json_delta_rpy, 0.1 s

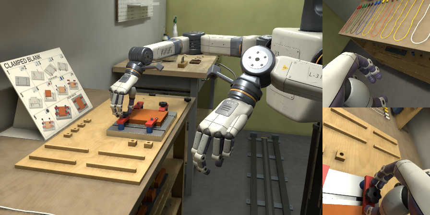R 619 -208 86, 3 3 -100, 72 69 4, 40, tips 14 19 125, 24 74 125, 6 74 125, -10 40 65, -22 40 57. L 505 413 166, 4 0 -100, -85 -53 -4, 32, tips 15 -23 124, 23 -70 126, 6 -70 125, -10 -40 66, -22 -39 59. Base. Camera 752 1081 494, -20 -94 -29, -98 20 3

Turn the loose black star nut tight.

{"right": {"rotation": {"roll": 0.0, "pitch": 0.0, "yaw": 0.7}, "grip": 0.41}}
